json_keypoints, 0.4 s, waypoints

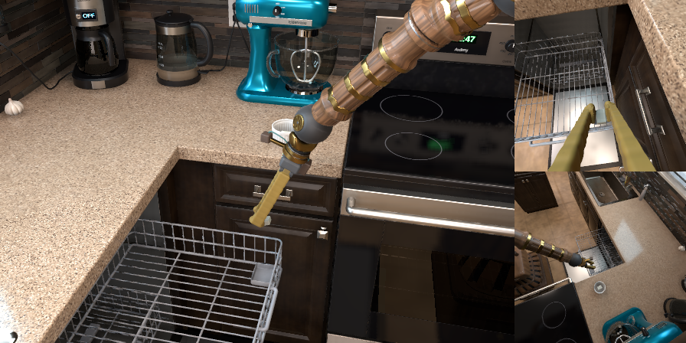R 384 881 800, 0 40 -92, 100 -1 0, 24. Camera -734 638 1667, 82 18 -54, 22 -98 0
{"arm": {"points": [383.5, 832.6, 909.7, 361.8, 881.1, 799.9, 406.0, 880.8, 799.9]}}

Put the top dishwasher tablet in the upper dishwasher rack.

{"arm": {"points": [375.3, 841.5, 820.5, 355.5, 882.6, 707.6, 396.5, 882.4, 707.8]}}
